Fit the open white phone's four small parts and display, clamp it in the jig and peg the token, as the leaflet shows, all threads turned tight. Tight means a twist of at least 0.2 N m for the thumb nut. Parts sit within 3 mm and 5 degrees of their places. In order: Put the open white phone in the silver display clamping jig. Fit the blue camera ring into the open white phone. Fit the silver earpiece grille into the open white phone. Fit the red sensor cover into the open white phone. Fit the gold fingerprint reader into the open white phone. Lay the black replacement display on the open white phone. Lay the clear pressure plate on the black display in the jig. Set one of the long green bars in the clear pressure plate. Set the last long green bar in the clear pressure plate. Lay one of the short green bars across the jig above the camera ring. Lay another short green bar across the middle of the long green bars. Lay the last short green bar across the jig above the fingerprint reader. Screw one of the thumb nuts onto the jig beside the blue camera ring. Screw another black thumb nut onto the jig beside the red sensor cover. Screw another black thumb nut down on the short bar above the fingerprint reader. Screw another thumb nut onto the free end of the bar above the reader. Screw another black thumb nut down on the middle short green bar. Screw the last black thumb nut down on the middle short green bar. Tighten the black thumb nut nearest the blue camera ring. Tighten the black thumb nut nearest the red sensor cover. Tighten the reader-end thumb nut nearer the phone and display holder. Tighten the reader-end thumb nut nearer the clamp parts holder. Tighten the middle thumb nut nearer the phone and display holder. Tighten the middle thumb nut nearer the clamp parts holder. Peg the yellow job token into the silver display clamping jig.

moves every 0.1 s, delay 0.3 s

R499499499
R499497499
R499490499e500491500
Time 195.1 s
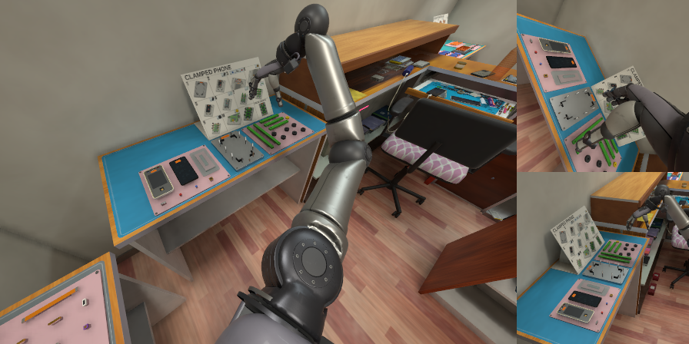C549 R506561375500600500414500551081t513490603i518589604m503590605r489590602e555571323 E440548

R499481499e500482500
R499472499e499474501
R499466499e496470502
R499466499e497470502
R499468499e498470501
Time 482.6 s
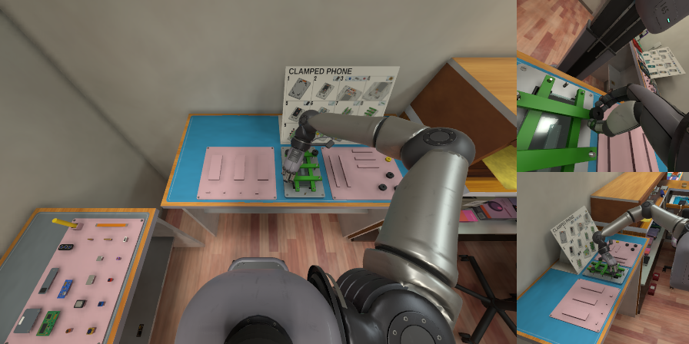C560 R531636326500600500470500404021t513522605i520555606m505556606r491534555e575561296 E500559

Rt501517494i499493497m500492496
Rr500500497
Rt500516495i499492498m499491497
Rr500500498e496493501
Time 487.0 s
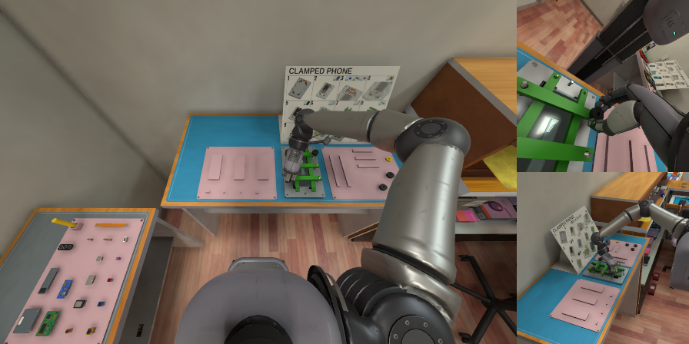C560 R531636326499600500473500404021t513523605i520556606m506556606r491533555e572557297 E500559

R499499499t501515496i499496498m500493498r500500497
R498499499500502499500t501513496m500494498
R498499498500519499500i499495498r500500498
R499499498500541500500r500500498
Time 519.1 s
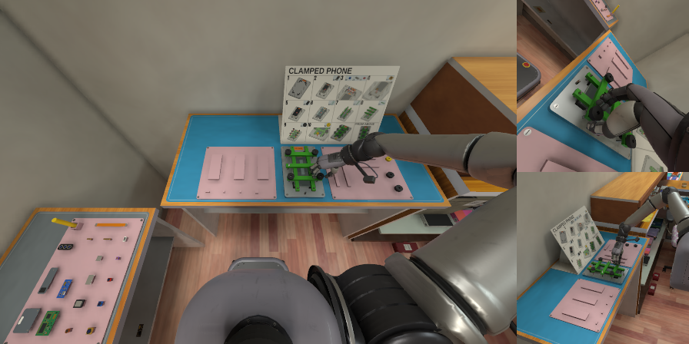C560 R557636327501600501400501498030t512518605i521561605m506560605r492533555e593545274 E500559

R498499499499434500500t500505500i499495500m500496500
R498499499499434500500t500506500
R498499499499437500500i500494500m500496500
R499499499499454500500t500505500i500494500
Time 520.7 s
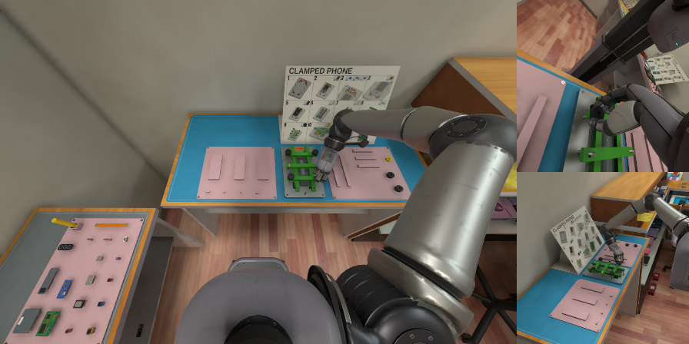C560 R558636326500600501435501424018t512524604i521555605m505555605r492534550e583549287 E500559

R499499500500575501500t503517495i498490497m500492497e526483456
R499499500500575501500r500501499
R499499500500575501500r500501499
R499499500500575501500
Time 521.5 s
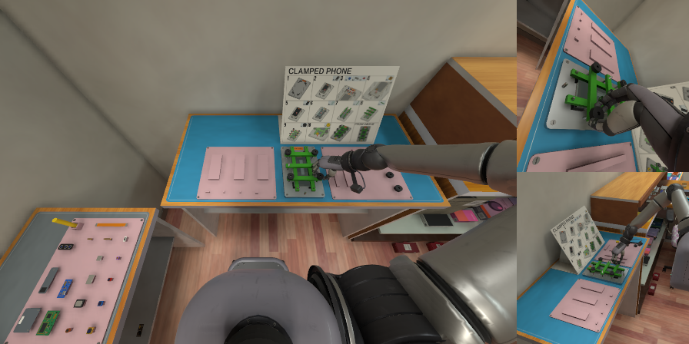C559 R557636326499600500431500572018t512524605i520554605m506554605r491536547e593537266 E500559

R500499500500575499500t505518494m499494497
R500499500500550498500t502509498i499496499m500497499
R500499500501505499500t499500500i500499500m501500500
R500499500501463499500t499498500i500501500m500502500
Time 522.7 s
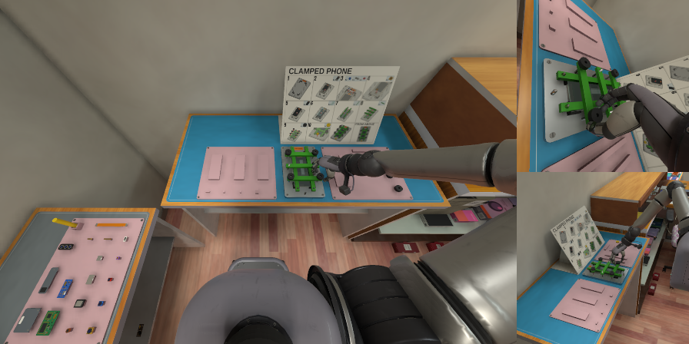C559 R557636327500600500421500562031t512517604i520560605m506560605r492535551e594539266 E500559

R499499499499426500500r500500502
R498499498499425500500
R498499498499425500500
R498499498499426500500t500504500i500494500m500496500
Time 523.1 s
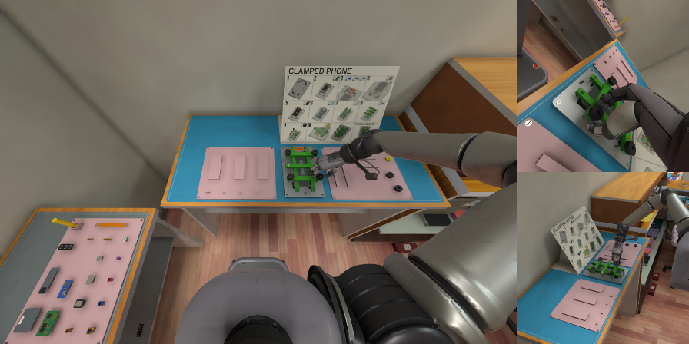C560 R558636327501600501401501483030t513518604i520560605m506560605r492534555e592547276 E500559

R498499499499426500500
R498499499499438500500t500504500i500494499m500496500
R499499499499460500500t500504500i500494499m500496500
R499499499i500499500m500496500
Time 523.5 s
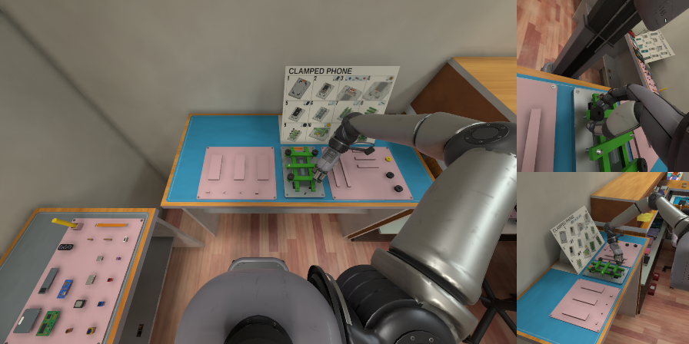C560 R558636326500600501447501415024t513520604i520556606m506558605r492534555e581550289 E500559

Rt499500500m499500500
Rt500506499i499496499m500498499r500500499
Rt501512497i499493498m500496498r500500497
R499499500500504500500t501511497
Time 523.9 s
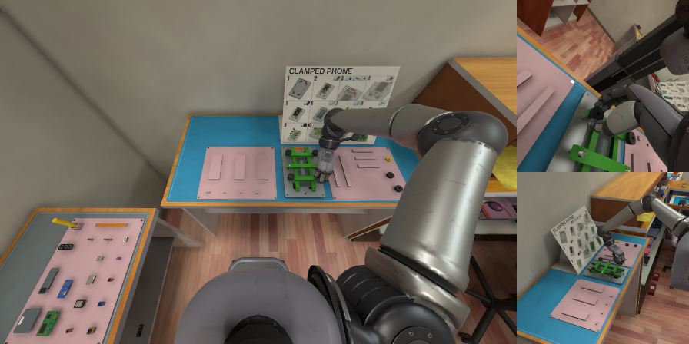C560 R558636326500600500479500402021t513522605i520555606m505555605r492534555e577550292 E500559

R499499499501523500500t501511497i499492498m500494498
R500499499501546500500r500500498
R500499499501564500500r500500498
R500499499500572500500r500500498
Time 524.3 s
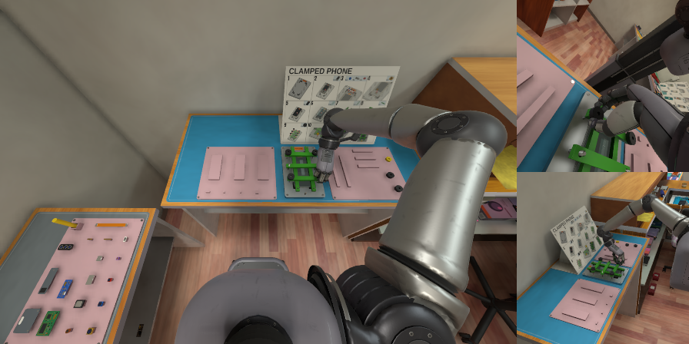C560 R558636326500600500473500404019t512523604i520554605m505555605r492534553e577551292 E500559

R499499500500574501500t503513497m500493498r500500498
R499499500500575501500t504514496i498491497r500500498
R499499500500575501500t504516495i498490497m499491497r500501498
R499499500500575501500r500501498e521480457
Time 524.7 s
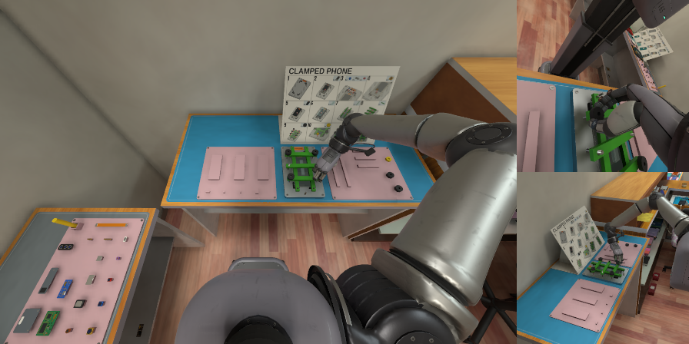C560 R558636326501600501415501447019t511523604i520554605m506555605r492534550e588549283 E500559

R499499500500575501500
R499499500500575501500m500492497r500501499
R499498500500575500500
R500498500500575500500
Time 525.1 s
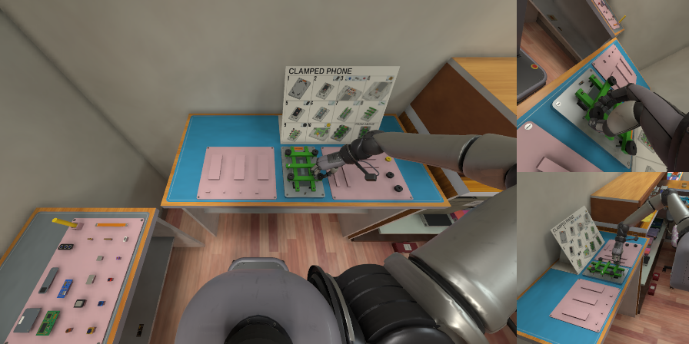C559 R557636326500600500404500527018t512524604i520554605m505554605r492535548e595544269 E500559

R500498500500575500500
R500499500501575499500e466474522
R500499500500575499500
R500499499500570498500t503513497i499494498m500495498
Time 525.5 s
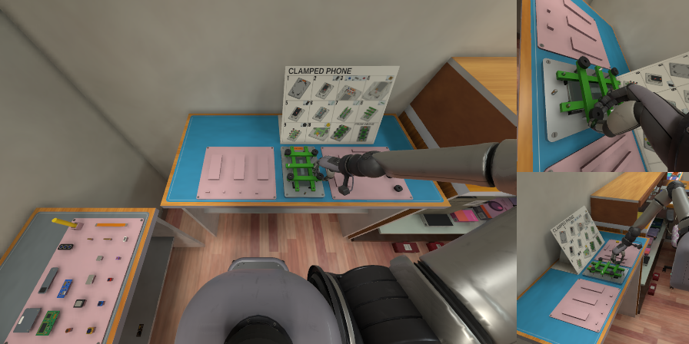C559 R557636326499600499466500594018t512523604i520553605m505553605r492536547e590533267 E500559

R500499499500551499500t501505499i500498499m500499499
R500500499500525499500t500499500i500501500m500501500
R500500499500488499500t500498500i500502500m500502500
R500500500500458500500t500497500i500503500m500503500e528507478
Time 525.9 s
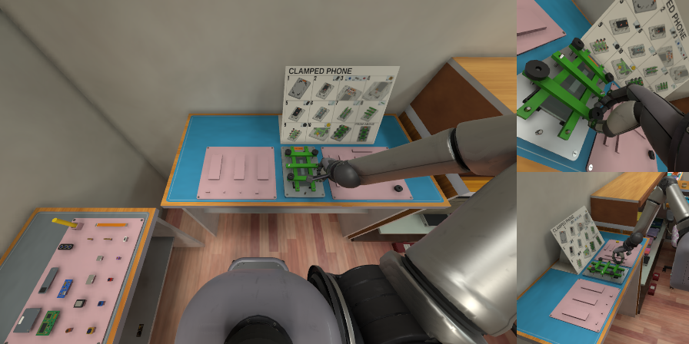C560 R558636326500600500535500593020t512522604i520554605m505554605r492536547e578528277 E500559

R500500499500437500500t500496500i500504500m500504500
R499500499501428500500i500505500m500505500r500499504
R499500498501426500500t501499500
R499500498500425499500r500499505
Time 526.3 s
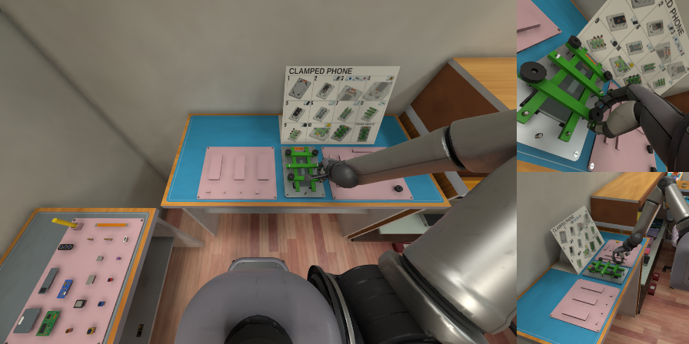C559 R557636327499600500493500600027t512518604i520557605m505558605r492536547e583529273 E500559

R500500498500425499500r500499504e526535493
R501500498500426499500r500499504
R502500498500426500500
R501500498500426500500
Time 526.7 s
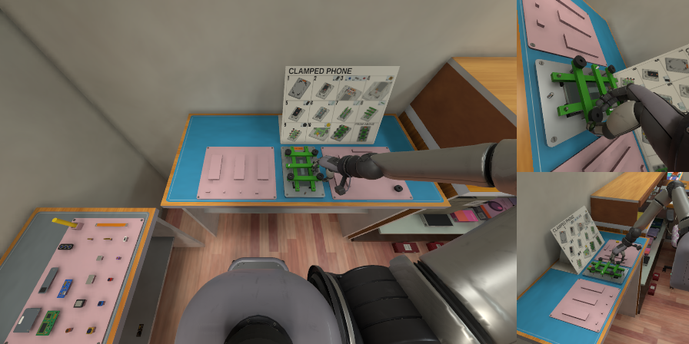C559 R557636327500600500428500570031t512518604i520560605m505561605r492534553e594538266 E500559

R500499498499426500500
R499499499499425500500
R498499499499425500500
R497499499499425500500t500504500i499496500m500496500
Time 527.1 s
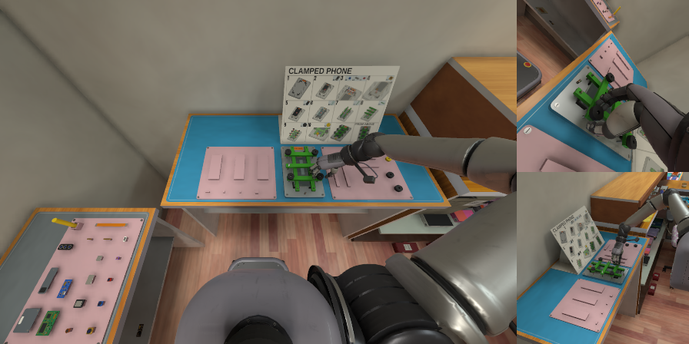C560 R558636327501600501401501483030t512518604i520560605m505561605r492533555e594548274 E500559

R497499498499426500500t500505500i499495500m500495500
R498499499499430500500t500505500i500495500
R499499499499449500500t500504500i500495500m500495500
Rt500499500i500495500m500495500
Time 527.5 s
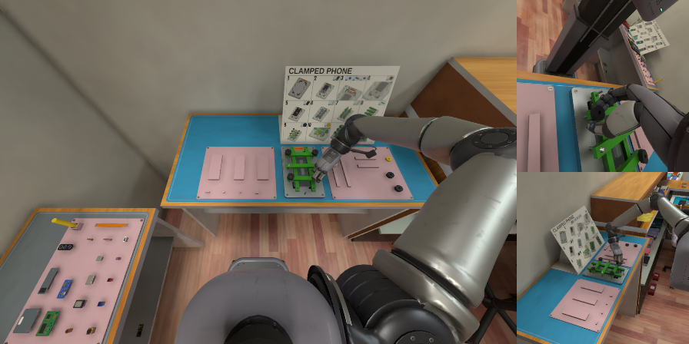C560 R558636326500600501438501421025t513520604i520558605m505558605r492533555e583551287 E500559

R500499499500489500500t500505499i499497499m500498499
Rt501512497i499494498m500496498r500500498
Rt502518495i499492497m500494497
Rt502516495r500500497
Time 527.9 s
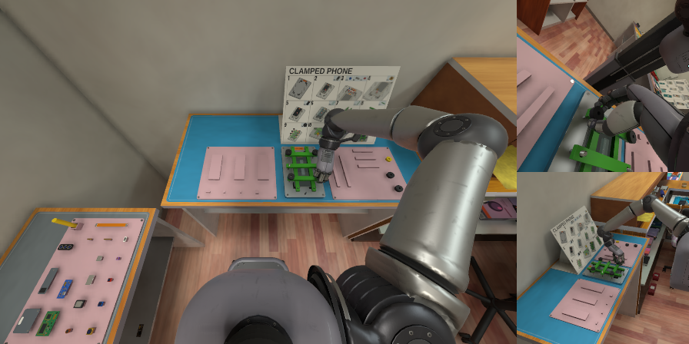C560 R558636326500600500479500402020t513522604i520555606m505555605r492533555e577551292 E500559

R500499499500513500500t502516495i499490497m500492497
R500499499500536500500r500500498
R500499499500557500500r500500498
R500499499500569500500r500500498
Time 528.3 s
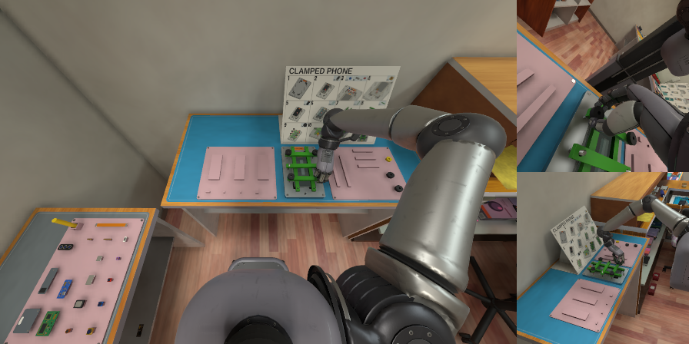C560 R558636326500600500473500404018t512524604i520555605m506555605r492533552e578551292 E500559

R500498499500574500500
R500498499500576500500t504516495r500500498
R499498499500576500500
R499498499500576501500
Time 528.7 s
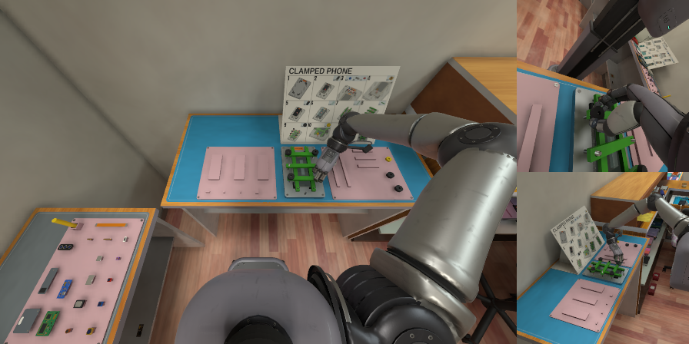C560 R558637326500600500416501446018t511525604i520555605m506555605r492533550e587551284 E500559

R499498500500576501500t505516495r500501499e518479458
R499498500501577501500
R498498500501577501500
R498498500501576501500
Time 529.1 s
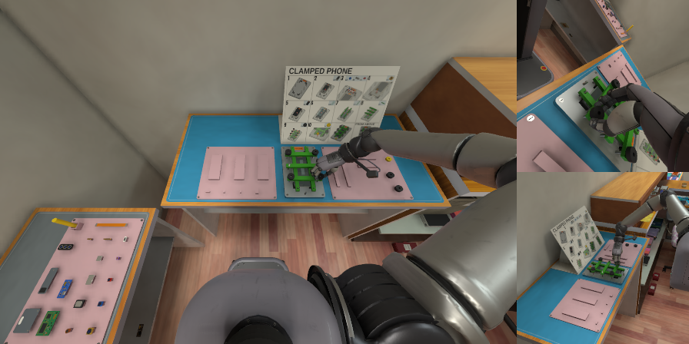C560 R558637326501600500401501516018t512525604i521555605m506555605r492534549e596547270 E500559

R499498500500575501500r500501499
R499498500500575500500e462466521
R500498500500575500500
R500498499500575499500
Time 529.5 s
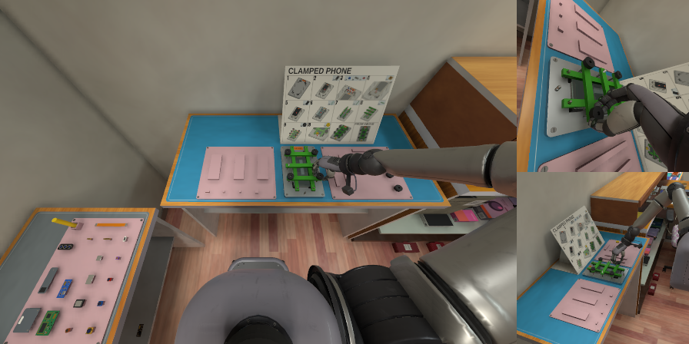C559 R557637327500600500447500585018t512523604i520554605m506554605r492535548e591535267 E500559

Rt502509498i499496499m500497499
R499499499500510499500t501500500i500501500m500501500
R499499500500470499500t500498500i500502500m500502500
R500499499500446500500t501498500i500503500m500503500
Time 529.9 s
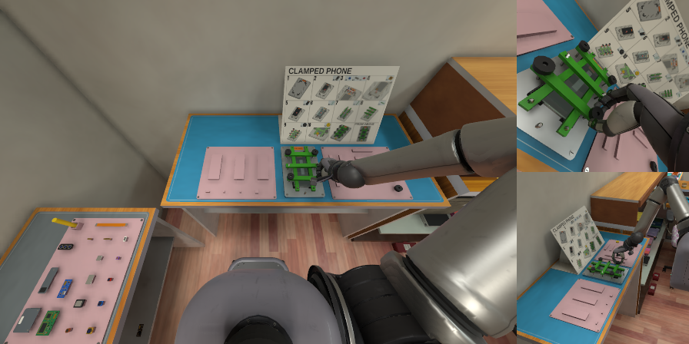C560 R558636326500600500523500597018t512523604i520554605m506553605r492535547e578528276 E500559

R499499499500437500500t500497500i500504500m500504500
R499500498500435500500t500497500i500505500m500505500r500499502
R499500499500434499500r500499504
R500500498500434499500r500498505e531537487
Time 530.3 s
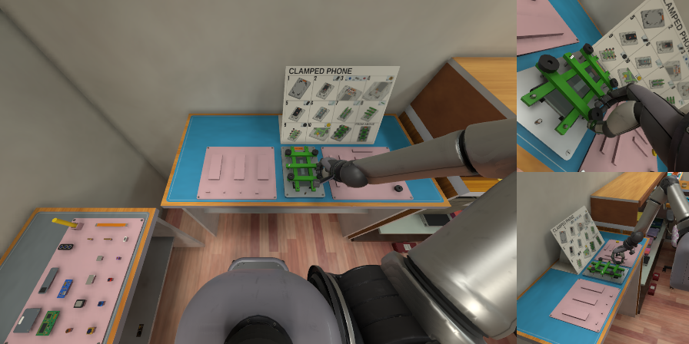C559 R557636327500600500481500598025t512519605i520557605m506557605r492535547e585530271 E500559

R501500498500434499500t501500500r500499505
R501500498500434500500r500500504e512535511
R501500499500434500500
R500499499500434500500r500500502
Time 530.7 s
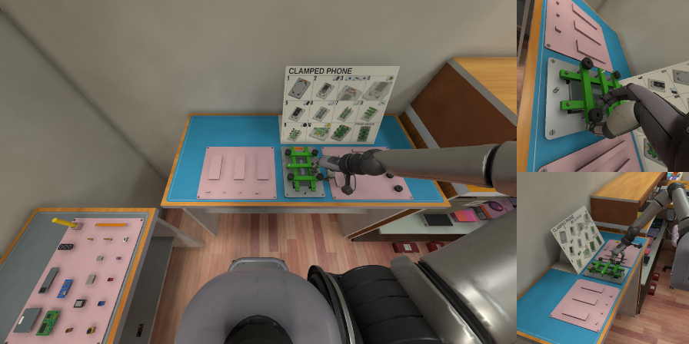C559 R557636327501600500414500551031t512517605i520560605m506560605r492533553e596541266 E500559

R499499499499434500500t500506500i500495500m499495500
R498499499499434500500
R498499499499445501500t500506500i500495500m500495500
R498499499499465501500t500505500i499501500m500501500
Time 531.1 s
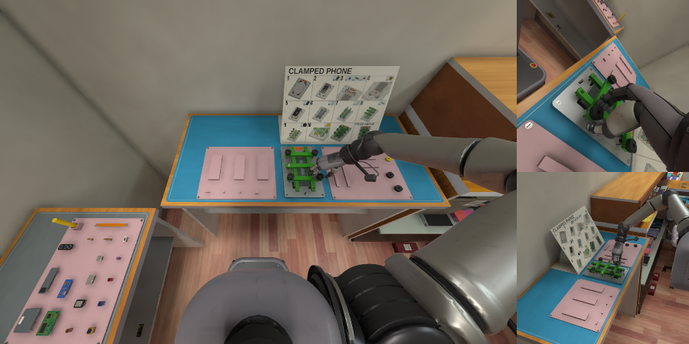C560 R558637327501600501401501489028t513519605i520559605m506559605r492534555e595549274 E500559

Rt500501500i499498500m500499500
Rt500507498i499495499m500497499r500500499
R499499498t501511496i499492498m500494498r500500497
Rt501510497i499494498
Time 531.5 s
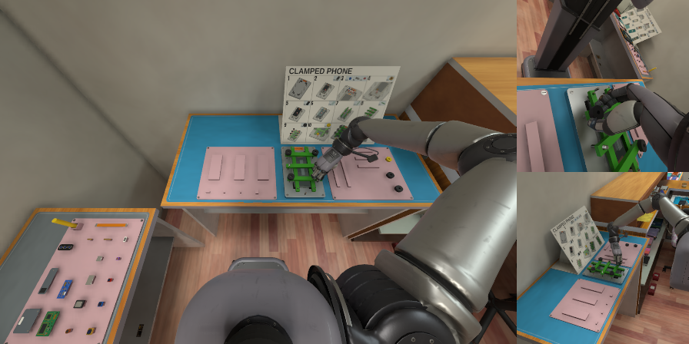C560 R558636326500600500417500444021t513523605i520557606m505557605r492534556e589551282 E500559

Rt501511497i499494498
Rr500500498
R499498498r500500498
Rr500500498
hold
R499498498i500494499r500500498
hold
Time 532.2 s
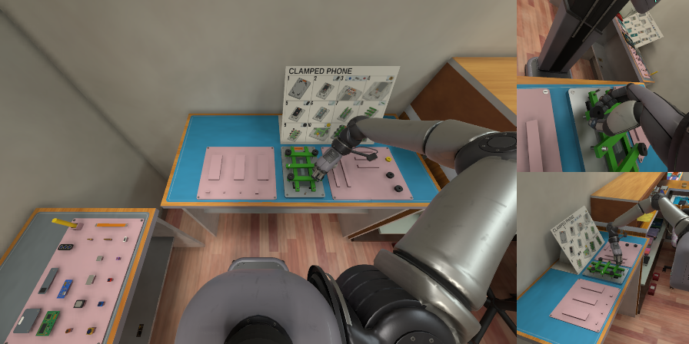C560 R557637326500600500417500444019t512524604i519556605m505555605r492534551e588551283 E500559

Rt501512497r500501498
Rt502514496i499493498m500495498
R499498498500502500500t502516495i499492498m500494498r500501499
R499498498500516500500r500501499
R499498498500531500500t502517494i499491497m500492497
R500498498500544500500r500501499
R499498498500549500500
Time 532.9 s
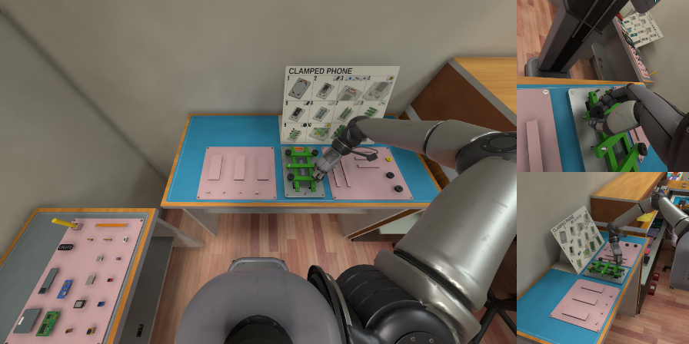C560 R558636326500600500415500447018t512524604i520555605m505555605r492535548e589551282 E500559

R499498499500551500500t506517495
R499498499500549500500
R499498499501536500500
hold
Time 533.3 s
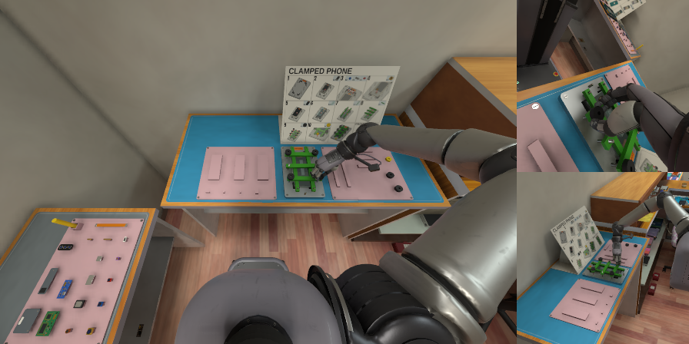C560 R558637326500600500401500487018t509525604i521554605m506555605r492536547e595549273 E500559

R499498499t507517495
hold
R499498499500501500500
Rt508517495m499491497
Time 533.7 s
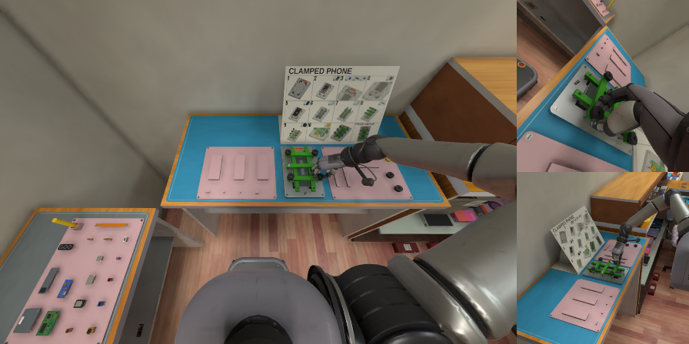C560 R557637326500600500403500525018t510525604i521554605m506555605r492536547e598547267 E500559

hold
Rt504509498i499496499m499496499
Rt499500500i500499500m501500500
Rt499499500i500501500m501502500
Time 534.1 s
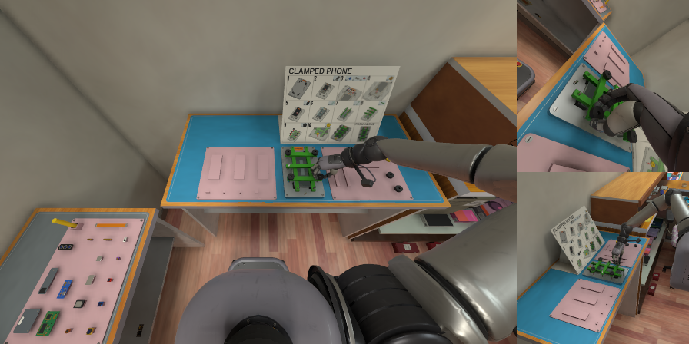C560 R557637326500600500403500526018t511525604i521555605m505555605r492536547e598547267 E500559

Rt500498500i500503500m501503500
R499495499t500497500i500504500m500504500
R499490499t501493500i500506500m500505500r500499502
R503481500500501500500t502495500i499504500m499503500r500499504
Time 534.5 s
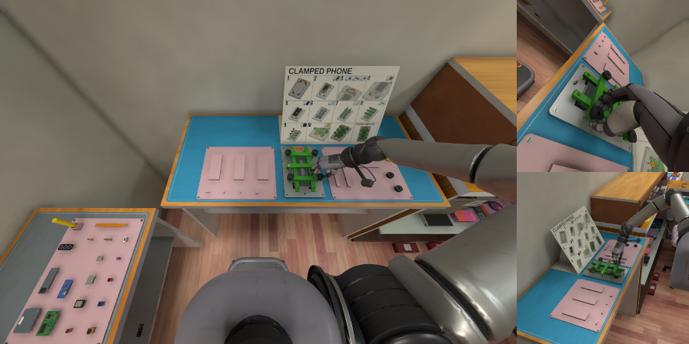C560 R557636326500600500403500526022t510522605i521556605m506558605r492536547e598547267 E500559

R511471501500504500500r500498505
R525470502500509500500t502498500i499501500m499501500r500499505
R543478504500515500500t501499500m500501500r500499504
R558489505500520500500r500500503
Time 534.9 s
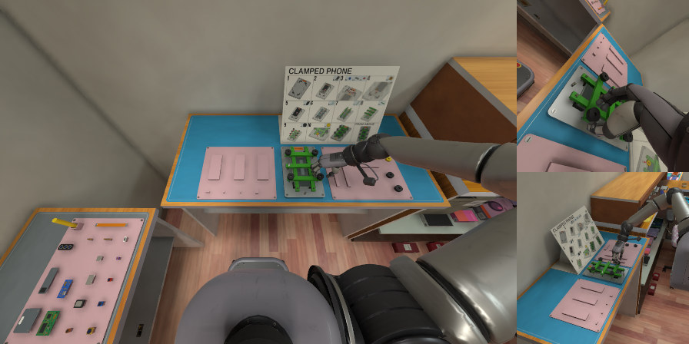C560 R559631326500600500404500527032t511517605i520562605m505562605r492534551e598545265 E500559

R566496506500523500500
R569498507500524500500
R569499507500524499500
R569499507500524499500
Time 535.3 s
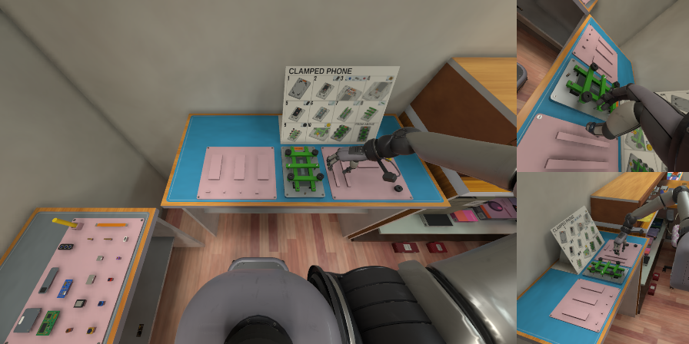C559 R578626328499600501412499548034t512516605i520562605m505563605r492534555e601544257 E500559

R569499507500524499500
R570500506500524500500
R570500506500524500500
R567503506500523500500
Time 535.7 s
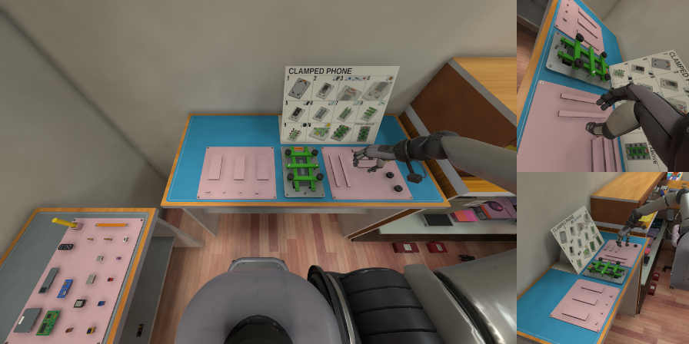C559 R598626330500600501426499568034t512516605i520562605m505563605r492534555e604547253 E500559

R561507506500522499500
R550514505500518499500
R537521504500513499500
R524527502500509499500
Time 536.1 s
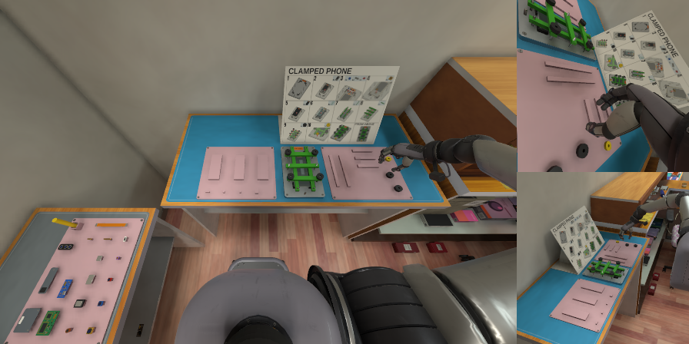C559 R620627332499600500446499584034t512516605i520562605m505563605r492534555e605552254 E500559

R515531501
R508530500500503500500
R503526500
R500519500
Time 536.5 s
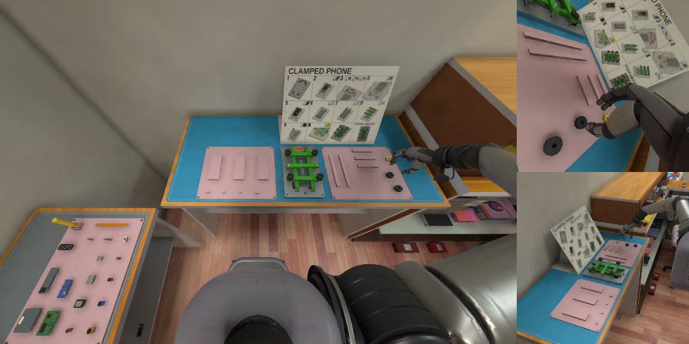C560 R630635333500600500457500590034t512516605i520562605m505563605r492534555e605559258 E500559

hold
hold
hold
hold
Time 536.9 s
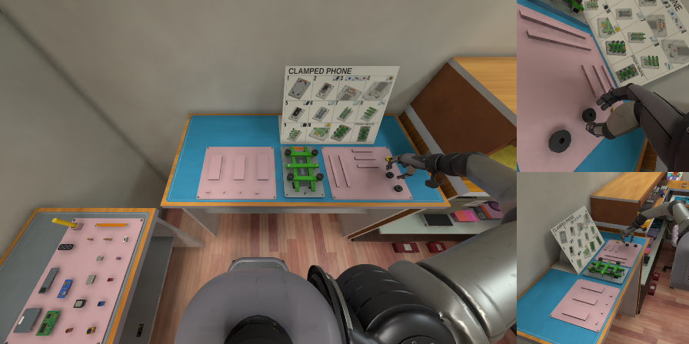C560 R631642333499600500458500591034t512516605i520562605m505563605r492534555e605564261 E500559

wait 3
R498499500
hold
hold
R499503500
R499507499
R499511499
R499511499t500505500i500496500m500495500
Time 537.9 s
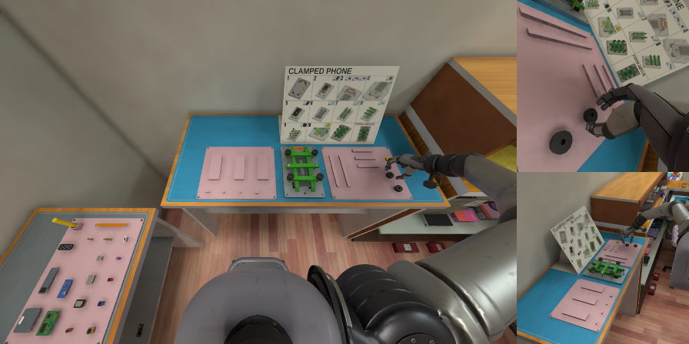C560 R631643334500600500458500591034t512516605i520562605m505563605r492534555e605564261 E500559

R499508500i500495500
R499504500500500499500t500505500i500495500m500494500
Rt500505500i500495500m500494500
Rt500504500i500495500m500494500
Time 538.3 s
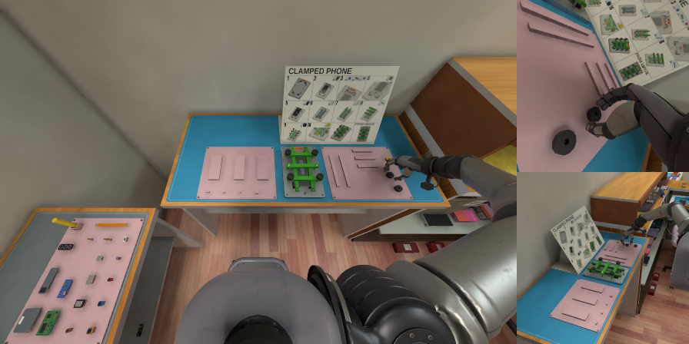C560 R631646333500600500458500591027t512519605i520559605m505559606r492534555e604566263 E500559

Rt500499500i500497500m500494500
R498498499t501504499i500498499m500498499
R499495499t501511497i499497499m500497498r500500498
R499491499t502517495i499495498m500496497
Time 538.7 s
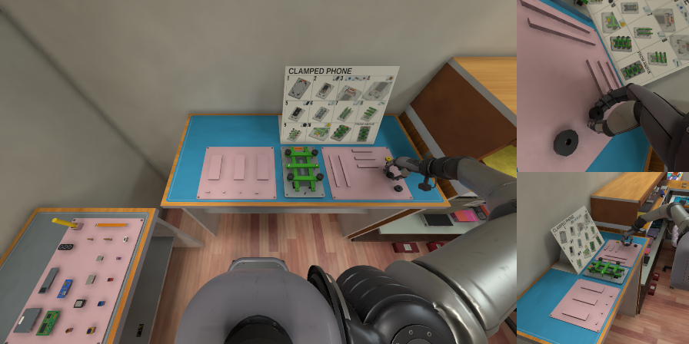C560 R631647334500600500458500591021t512521605i520555606m505554606r492534555e604566263 E500559

R499487499i499494498m500494497r500500497
R498486499t501515496i499492498m499493497
R498489499t501514496r500500498
Rr500500498
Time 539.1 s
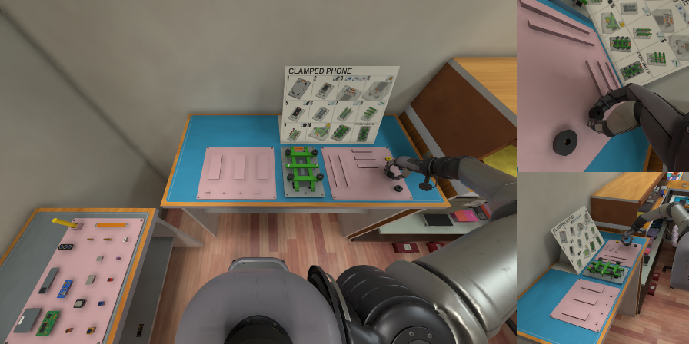C560 R631645334500600500458500591019t513523604i520555605m506554605r492534553e604565262 E500559

hold
Rr500500498
hold
Rr500501498
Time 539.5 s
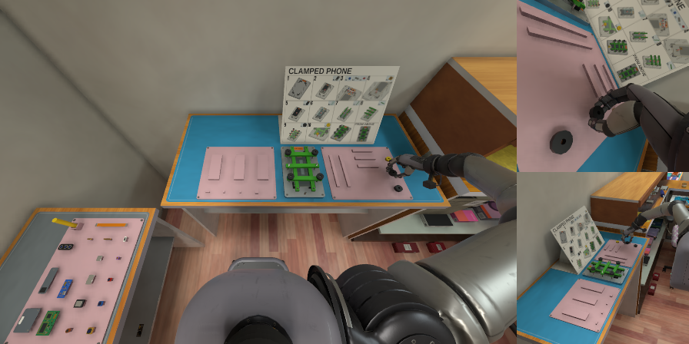C560 R631642333500600500458500591018t513524604i520555605m504554605r492534550e605563261 E500559

R499495500
R499489500
R497479500500499500500t500513497r500501499
R494467499500498500500
R486459500500495500500
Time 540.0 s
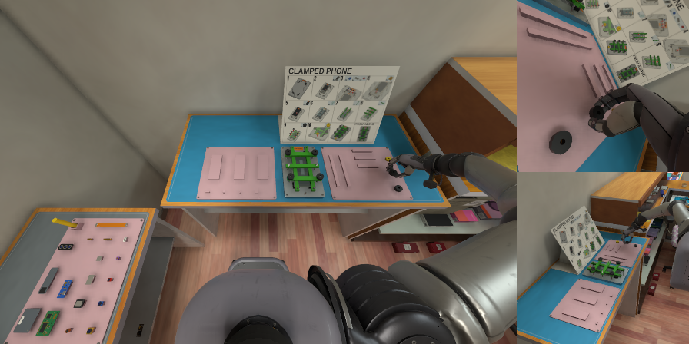C560 R631641334500600500458500591018t513524604i520555605m504554605r492535548e605563261 E500559

R474458501500490500500
R462465502500484500500
R452476502499480500500
R446487503499477501500
